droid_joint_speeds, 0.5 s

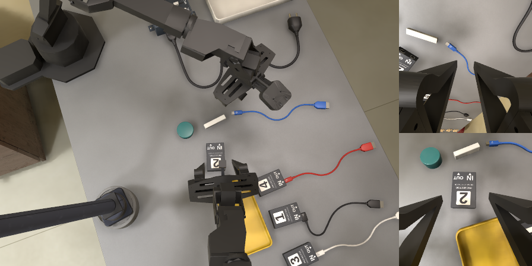R joints 65 13 117 4 13 173, 260 -34 55, 24 56 -79, 93 -38 2, 66. L joints 50 26 76 -4 69 -23, 399 86 112, 16 -9 -98, 95 29 13, 24. Camera 153 -141 920, 12 22 -97, 88 -48 0

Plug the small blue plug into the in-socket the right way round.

[0.00, 0.00, 0.00, 0.00, 0.00, 0.00, 0.00, 0.01, 0.30, -0.33, 0.02, 0.34, 0.66, 0.64]
